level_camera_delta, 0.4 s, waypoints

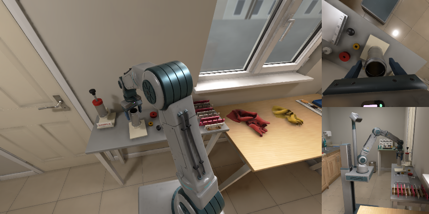R -167 507 500, 0 100 0, -68 0 -74, 80. Base. Camera 684, 0 67 75, 100 0 0

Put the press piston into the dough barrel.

R502455502499448499496 B500500500
